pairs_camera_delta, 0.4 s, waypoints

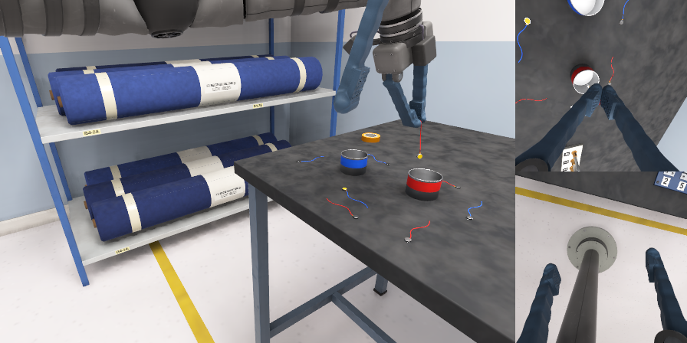R 140 -52 243, 3 91 41, 82 21 -54, 124. L 296 -100 577, 39 75 53, 75 -60 29, 0. Camera 305, -3 -91 -41

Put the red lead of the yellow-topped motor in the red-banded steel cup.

R: rotation rx=+0.1 ry=+0.0 rz=+0.0 | L: position x=+18 y=+4 z=-7 rotation rx=+0.8 ry=+0.6 rz=-1.5
